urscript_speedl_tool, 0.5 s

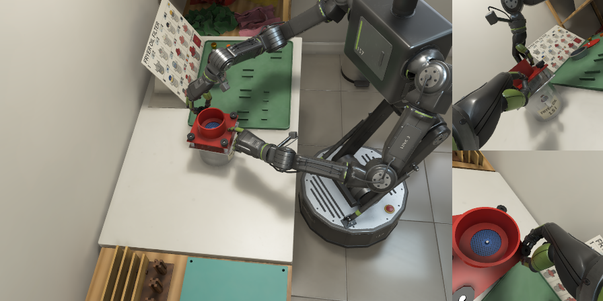R -202 1163 1003, 1 100 0, -96 1 -27, 20, tips 13 30 124, 24 65 125, 6 64 125, -10 40 62, -21 40 56. L -66 1213 865, -46 81 36, 65 58 -50, 0, tips 33 -78 95, 28 -110 121, 5 -40 64, -10 -38 58, -22 -37 55. Base. Camera 2087, -8 82 57, 100 9 0

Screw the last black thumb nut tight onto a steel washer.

speedl(in_tool([0.003, 0.002, 0.000, -0.01, -0.01, 0.53]), a=5) # right
rq_move(184) # right
set_thumb([-0.005, -0.041, 0.010]) # right
set_index([0.002, 0.023, 0.004]) # right
set_middle([0.001, 0.020, 0.006]) # right
set_ring([0.000, 0.000, 0.005]) # right
set_little([-0.002, 0.001, 0.005]) # right
speedl(in_tool([-0.002, 0.001, -0.001, 0.00, 0.00, 0.00]), a=5) # left
rq_move(255) # left
set_thumb([0.000, 0.000, 0.000]) # left
set_index([0.000, 0.000, 0.000]) # left
set_middle([0.000, 0.000, 0.000]) # left
set_ring([0.000, 0.000, 0.000]) # left
set_little([0.000, 0.000, 0.000]) # left
set_base([0.000, 0.000, 0.000])
